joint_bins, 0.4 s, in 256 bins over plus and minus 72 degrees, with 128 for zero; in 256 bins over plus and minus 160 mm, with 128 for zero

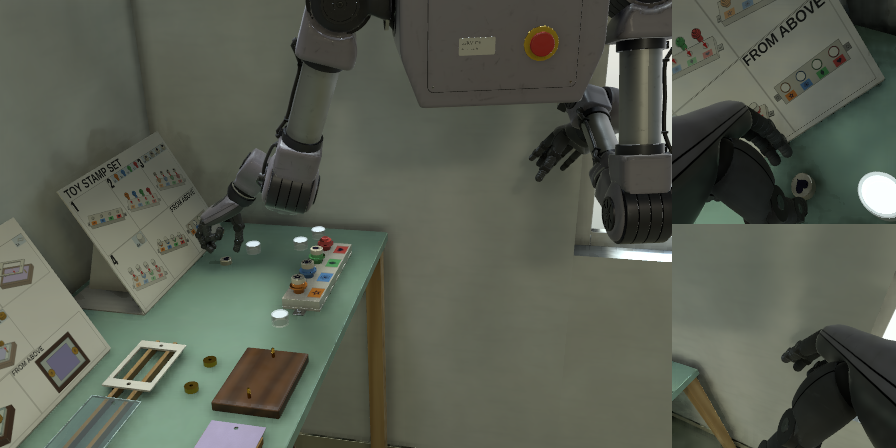R joints -23 0 138 21 -70 24, 361 -178 232, 10 57 -82, 98 -19 -1, 96, tips 15 -12 123, 26 105 124, 5 106 125, -16 106 122, -40 102 103. L joints 7 17 67 -21 -68 85, 434 517 44, 0 0 -100, -19 -98 0, 44, tips 15 -18 124, 23 -76 126, 5 -76 125, -11 -40 66, -27 -38 59. Torso joints 570. Base. Camera -1129 215 759, 92 2 -39, 1 -100 -4

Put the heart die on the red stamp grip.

128 128 128 128 128 128 255 128 128 128 128 128 128 128 128 128 128 128 128 128 128 128 129 128 126 128 130 129 117 128 128 128 128 128 128 128 128 128 128 128 128 128 128 128 128 128 128 128
